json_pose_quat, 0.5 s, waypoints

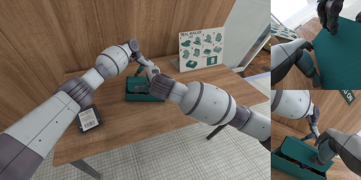R 720 -60 953, 40 1 -92, 92 2 40, 50, tips 21 21 153, 30 92 154, 6 92 155. L 856 -51 855, -9 1 -100, -8 100 1, 119, tips 20 22 147, 29 -138 149, 6 -139 150. Base. Head 2 48. Camera 190 4 1450, 67 3 -74, 4 -100 0
{"right": {"position": [0.720, -0.060, 0.953], "rotation": [0.141, 0.685, 0.699, 0.148], "gripper": 0.050, "thumb": [0.021, 0.021, 0.153], "index": [0.030, 0.092, 0.154], "middle": [0.006, 0.092, 0.155]}, "left": {"position": [0.856, -0.051, 0.855], "rotation": [0.047, 0.040, -0.998, -0.005], "gripper": 0.119, "thumb": [0.020, 0.022, 0.147], "index": [0.029, -0.138, 0.149], "middle": [0.006, -0.139, 0.150]}, "base": [0.000, 0.000, 0.000], "head": [0.041, 0.831]}

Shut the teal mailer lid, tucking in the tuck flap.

{"right": {"position": [0.715, -0.060, 0.930], "rotation": [0.190, 0.674, 0.685, 0.199], "gripper": 0.032, "thumb": [0.022, 0.030, 0.152], "middle": [0.006, 0.092, 0.154]}, "left": {"position": [0.855, -0.051, 0.855], "rotation": [0.046, 0.039, -0.998, -0.005], "thumb": [0.024, 0.022, 0.147], "index": [0.032, -0.138, 0.148], "middle": [0.006, -0.139, 0.149]}}
